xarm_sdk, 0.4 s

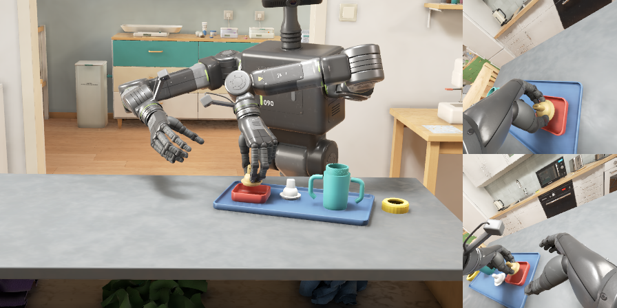R 599 38 124, -27 84 -47, 95 31 0, 90, tips 15 -6 125, 21 99 125, 4 99 125, -13 99 122, -28 99 105. L 559 188 68, 1 0 -100, -50 -87 0, 27, tips 15 -25 124, 24 -67 126, 6 -67 125, -10 -41 61, -22 -40 55. Base. Camera 1924 1037 530, -81 -54 -25, -56 83 2
right.set_servo_cartesian([598.9, 37.7, 124.1, -179.5, -61.9, 107.5])
right.set_gripper_position(799)
right.move_thumb(14.7, -6.1, 124.6)
right.move_index(20.8, 98.9, 125.3)
right.move_middle(4.0, 99.5, 125.3)
right.move_ring(-12.5, 99.4, 121.8)
right.move_little(-27.7, 98.8, 105.3)
left.set_servo_cartesian([559.2, 188.0, 67.5, -180.0, -0.5, -30.0])
left.set_gripper_position(239)
left.move_thumb(14.9, -25.3, 124.4)
left.move_index(24.0, -67.3, 125.7)
left.move_middle(6.3, -67.4, 125.1)
left.move_ring(-10.0, -41.0, 60.5)
left.move_little(-21.8, -40.2, 55.1)
base.move(0.0, 0.0, 0.0)

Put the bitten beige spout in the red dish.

right.set_servo_cartesian([598.9, 37.8, 124.1, -179.5, -61.8, 107.4])
right.set_gripper_position(797)
right.move_thumb(14.8, -6.0, 124.6)
right.move_index(20.8, 98.8, 125.3)
right.move_middle(4.1, 99.8, 125.2)
right.move_ring(-12.5, 99.6, 121.8)
right.move_little(-27.8, 99.8, 105.1)
left.set_servo_cartesian([558.8, 188.0, 54.3, -180.0, -0.4, -30.0])
left.set_gripper_position(211)
left.move_thumb(14.9, -28.0, 124.4)
left.move_index(23.0, -66.4, 125.7)
left.move_middle(6.3, -66.4, 125.1)
left.move_ring(-10.0, -41.0, 61.7)
left.move_little(-20.8, -39.6, 56.1)
base.move(-0.1, 0.1, 0.0)
